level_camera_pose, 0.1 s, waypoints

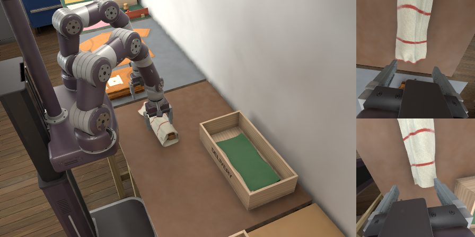R -146 1010 1111, 0 100 0, 93 0 37, 94. L -237 1014 1348, 0 100 0, -93 0 -37, 94. Base. Camera 1923, -4 66 75, 100 6 0
R464753528500600500593500537094 L441753587500600500407500463094 B500500500

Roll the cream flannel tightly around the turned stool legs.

R470751534500600500593499537094 L448752589500600500407500463094
